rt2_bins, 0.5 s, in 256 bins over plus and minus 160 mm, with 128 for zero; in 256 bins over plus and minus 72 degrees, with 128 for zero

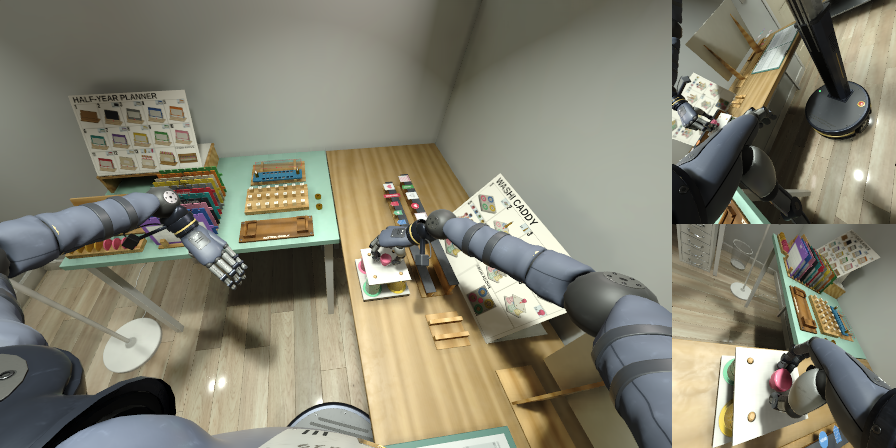R 576 -44 123, 0 0 -100, 21 98 0, 37, tips 15 21 125, 24 72 126, 6 73 126, -10 40 66, -21 39 59. L 408 407 170, 0 0 -100, 38 92 0, 96, tips 15 34 108, 21 -127 110, 4 -128 111, -12 -128 107, -30 -123 86. Base. Head 12 50. Camera 125 15 798, 63 13 -77, 21 -98 0

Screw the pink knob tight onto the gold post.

0 127 128 128 129 129 183 164 128 129 128 128 128 128 128 127 128 128 128 128 128 128 128 128 128 128 128 128 128 0 128 128 128 128 128 128 128 128 128 128 128 128 128 128 128 128 128 128 128 128
